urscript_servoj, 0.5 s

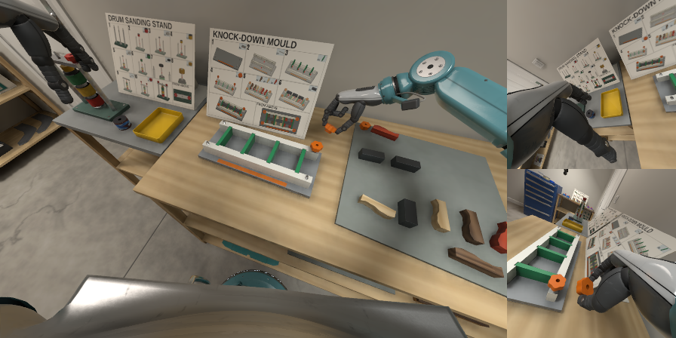R joints 85 47 -72 74 116 -63 -33, 584 -206 939, -16 27 -95, 57 81 14, 18, tips 15 23 124, 15 67 125, 6 44 63. L joints 79 62 -25 119 67 -115 49, 466 365 1121, 0 0 -100, -97 -25 0, 96, tips 15 12 123, 21 -106 124, 4 -106 125. Torso joints 248. Base. Camera 164 5 1291, 57 4 -82, 7 -100 0
servoj([1.4807, 0.8221, -1.2559, 1.2927, 2.0227, -1.0992, -0.5839]) # right
rq_move(208) # right
set_thumb([0.015, 0.023, 0.124]) # right
set_index([0.015, 0.067, 0.125]) # right
set_middle([0.006, 0.044, 0.063]) # right
servoj([1.3815, 1.0877, -0.4423, 2.0763, 1.1645, -2.0100, 0.8501]) # left
rq_move(0) # left
set_thumb([0.015, 0.012, 0.123]) # left
set_index([0.021, -0.106, 0.124]) # left
set_middle([0.004, -0.106, 0.125]) # left
set_torso([0.248])
set_base([0.000, 0.000, 0.0000])

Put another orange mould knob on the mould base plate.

servoj([1.7060, 0.4846, -1.5554, 1.4330, 1.2693, -0.9126, 0.1800]) # right
rq_move(247) # right
set_thumb([0.016, 0.037, 0.121]) # right
set_index([0.017, 0.054, 0.122]) # right
servoj([1.3784, 1.0882, -0.4425, 2.0784, 1.1637, -2.0081, 0.8516]) # left
set_torso([0.249])
set_base([0.000, 0.000, -0.0001])
